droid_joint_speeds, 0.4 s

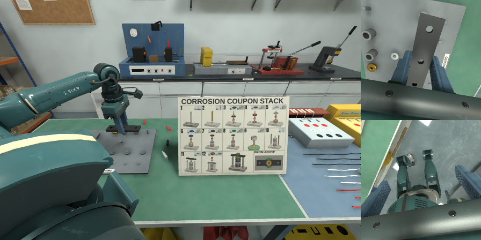R joints 133 30 -81 92 -48 115 -105, 335 -110 449, 0 0 -100, 0 -100 0, 110. L joints 97 109 -89 109 -88 97 -50, 269 542 154, 2 -4 -100, -77 -64 1, 31. Torso joints 393. Base. Head 44 34. Camera 93 61 500, 60 57 -56, 69 -72 0

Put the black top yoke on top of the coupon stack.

[0.00, 0.00, 0.00, -0.01, 0.00, 0.00, 0.00, 0.00, -0.03, -0.33, 0.09, 0.48, 0.13, -0.02, 0.69, 0.80, -0.002, 0.000, 0.000, 0.000, 0.00, 0.00]
